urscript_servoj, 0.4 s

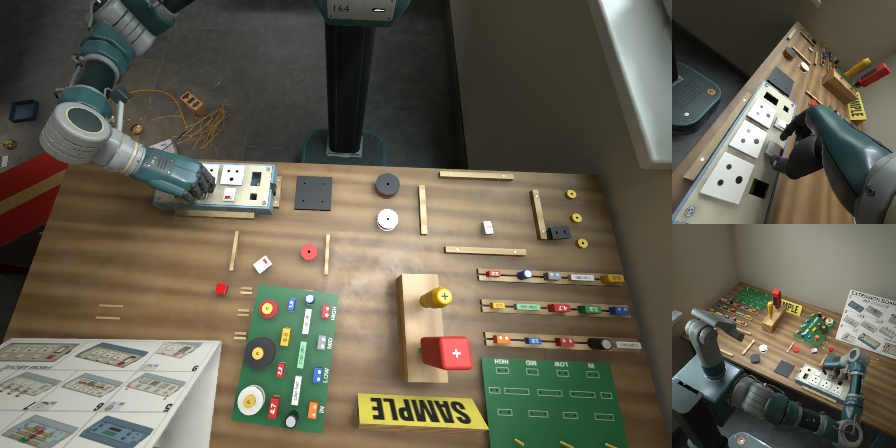R joints 29 65 -20 97 105 -90 -69, 452 -304 72, 2 2 -100, 4 100 2, 16, tips 17 24 125, 16 67 125, 7 44 65, -10 42 57, -22 41 52. Torso joints 642. Base. Camera 719 0 667, -33 -1 -95, -6 100 1
servoj([0.5127, 1.1284, -0.3454, 1.6851, 1.8247, -1.5724, -1.2064])
rq_move(211)
set_thumb([0.017, 0.024, 0.125])
set_index([0.016, 0.067, 0.125])
set_middle([0.007, 0.044, 0.065])
set_ring([-0.010, 0.042, 0.057])
set_little([-0.022, 0.041, 0.052])
set_torso([0.642])
set_base([0.000, 0.000, 0.0000])

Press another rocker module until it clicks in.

servoj([0.5095, 1.1056, -0.3665, 1.7172, 1.7913, -1.5511, -1.1701])
rq_move(237)
set_thumb([0.015, 0.034, 0.123])
set_index([0.016, 0.060, 0.123])
set_middle([0.006, 0.044, 0.073])
set_ring([-0.010, 0.040, 0.065])
set_little([-0.021, 0.039, 0.059])
set_base([0.000, 0.000, -0.0001])
